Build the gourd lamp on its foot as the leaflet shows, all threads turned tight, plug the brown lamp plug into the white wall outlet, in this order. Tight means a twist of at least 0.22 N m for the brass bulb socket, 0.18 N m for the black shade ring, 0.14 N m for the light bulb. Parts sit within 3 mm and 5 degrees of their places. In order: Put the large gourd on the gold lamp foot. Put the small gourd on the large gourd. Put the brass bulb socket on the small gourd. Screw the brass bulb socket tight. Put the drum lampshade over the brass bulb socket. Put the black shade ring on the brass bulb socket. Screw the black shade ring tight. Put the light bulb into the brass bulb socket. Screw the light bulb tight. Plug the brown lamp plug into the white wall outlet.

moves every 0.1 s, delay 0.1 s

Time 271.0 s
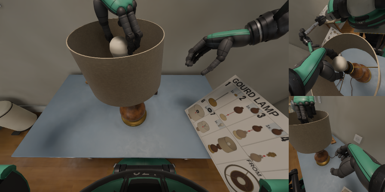C553 R545549319453582467442500582047t515516624i521578625m504578625r487578622l473580610e626530246 L484533318501600501414500551049t515483624i524417626m505421625r490457556l478459551e403510283 E500545

hold
Lt496490498i500511499m501506499
L497499500499501501500t499497500i500504500m500502500
Lt501501500i500499500m500499500
Lt501502500
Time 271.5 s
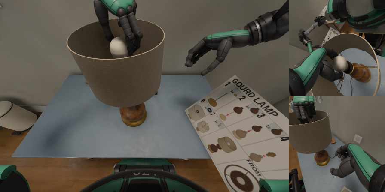C553 R545549319453582467442500582047t515516624i521578625m504578625r487578622l473580610e626530246 L484533318500600500414500551051t514483624i524415626m505419626r490457556l478459551e403510283 E500545

L497500500t501503500i500500499m500500499
Lt500504500i500500501m500499500
Lt500507500i500498500m501497500r500501501l500501501
Lt500506500r500502504l501502503
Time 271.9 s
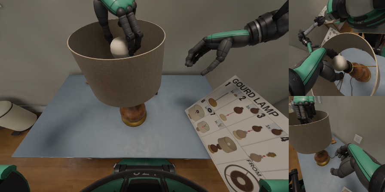C553 R545549319453582467442500582047t515516624i521578625m504578625r487578622l473580610e626530246 L484533318500600501414500552058t515486624i524411626m505416625r490457556l478459551e403510283 E500545

Lm502498500r500501503l501502505
Li499500500r500501507
Lr500501505
Lm501501499r500501505l500500502
